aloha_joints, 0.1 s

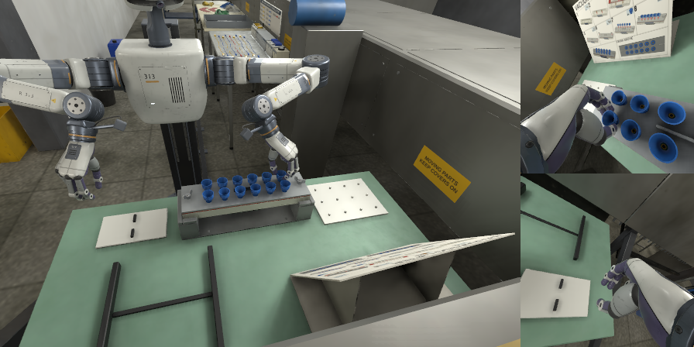R joints 113 52 -111 129 64 -85 101, 486 -208 165, -1 1 -100, 92 -38 -1, 26, tips 15 27 125, 24 67 125, 6 68 125, -10 40 66, -21 39 60. L joints 107 66 -109 124 59 -96 108, 488 340 145, 0 0 -100, -64 -77 0, 22, tips 16 -29 124, 25 -65 125, 6 -66 125, -10 -43 56, -22 -42 51. Torso joints 633. Base. Camera 1084 97 690, -73 21 -65, 24 97 5
[1.873, 1.145, -1.897, 2.171, 1.035, -1.668, 1.886, 0.22, 0.016, -0.029, 0.124, 0.025, -0.065, 0.125, 0.006, -0.066, 0.125, -0.010, -0.043, 0.056, -0.022, -0.042, 0.051, 1.980, 0.904, -1.934, 2.256, 1.111, -1.486, 1.769, 0.27, 0.015, 0.027, 0.125, 0.024, 0.067, 0.125, 0.006, 0.068, 0.125, -0.010, 0.040, 0.066, -0.021, 0.039, 0.060, 0.633, 0.000, 0.000, 0.000]

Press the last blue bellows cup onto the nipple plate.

[1.864, 1.144, -1.901, 2.170, 1.025, -1.661, 1.891, 0.07, 0.019, -0.065, 0.107, 0.022, -0.049, 0.119, 0.005, -0.046, 0.116, -0.010, -0.042, 0.056, -0.021, -0.041, 0.052, 1.980, 0.903, -1.934, 2.255, 1.112, -1.486, 1.769, 0.27, 0.015, 0.026, 0.124, 0.024, 0.067, 0.125, 0.006, 0.068, 0.125, -0.010, 0.041, 0.065, -0.021, 0.040, 0.060, 0.633, 0.000, 0.000, 0.000]
